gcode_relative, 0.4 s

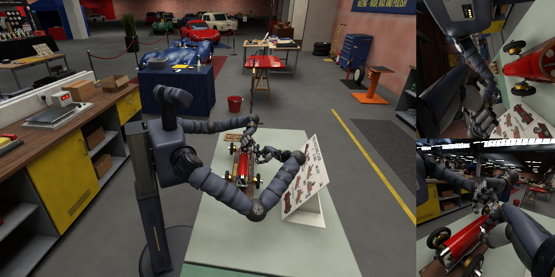R 470 -149 183, -49 43 -76, 20 90 39, 5, tips 16 31 125, 16 58 126, 7 44 66, -10 41 59, -22 40 54. L 463 -94 206, 4 -86 -51, 98 12 -14, 16, tips 15 -26 124, 15 -70 126, 7 -44 74, -10 -40 66, -22 -39 60. Base. Camera -116 -1008 892, 29 82 -49, 94 -35 -3

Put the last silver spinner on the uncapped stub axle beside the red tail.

T1 G91 G1 X0.0 Y0.0 Z0.0 A0.0 B0.0 C0.0 S0.0
T2 G91 G1 X1.4 Y-20.9 Z-12.2 A0.1 B-0.7 C0.0 S15.7
